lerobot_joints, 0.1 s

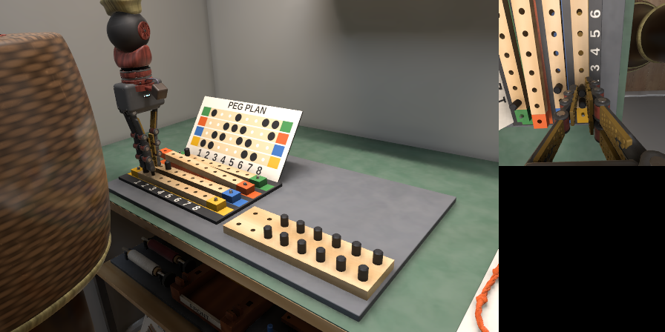R joints 0 14 70 91 -3 5 -72, 390 0 74, -1 -1 -100, -97 26 0, 12. Torso joints 450. Camera -222 -580 386, 81 43 -39, 45 -89 -6
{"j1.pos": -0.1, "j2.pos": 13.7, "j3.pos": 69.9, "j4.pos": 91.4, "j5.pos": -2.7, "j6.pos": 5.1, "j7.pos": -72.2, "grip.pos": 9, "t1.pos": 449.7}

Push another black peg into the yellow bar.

{"j1.pos": -0.1, "j2.pos": 14.6, "j3.pos": 70.3, "j4.pos": 90.6, "j5.pos": -3.1, "j6.pos": 4.5, "j7.pos": -71.8, "grip.pos": 0, "t1.pos": 449.7}
